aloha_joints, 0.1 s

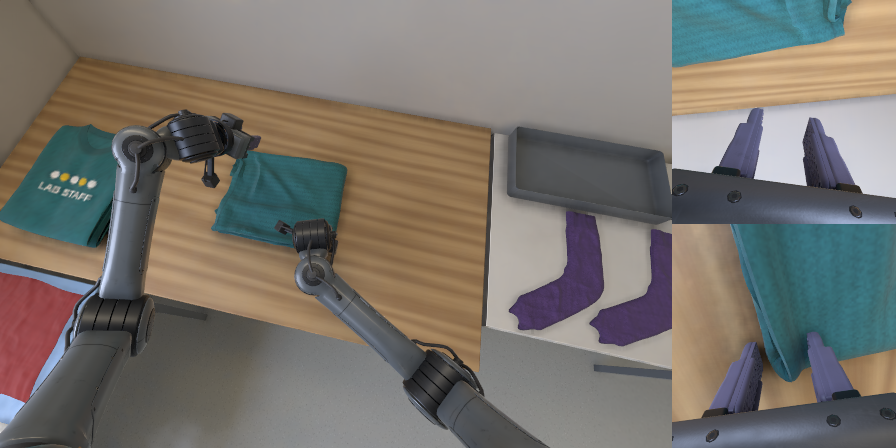R joints 17 -8 -50 76 43 -87 108, 453 48 18, 19 -4 -98, 96 -18 19, 44. L joints 31 20 -10 88 -62 -61 47, 661 228 209, 62 -13 -78, 41 89 17, 40. Torso joints 499. Base. Head 2 69. Camera 216 2 806, 36 1 -93, 3 -100 0
[0.545, 0.350, -0.174, 1.537, -1.082, -1.056, 0.818, 0.43, 0.290, -0.147, -0.880, 1.325, 0.753, -1.513, 1.891, 0.47, 0.499, 0.000, 0.000, 0.000, 0.034, 1.200]

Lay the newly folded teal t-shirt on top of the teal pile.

[0.550, 0.349, -0.175, 1.533, -1.081, -1.056, 0.816, 0.43, 0.293, -0.138, -0.898, 1.322, 0.762, -1.474, 1.899, 0.35, 0.499, 0.000, 0.000, 0.000, 0.034, 1.200]
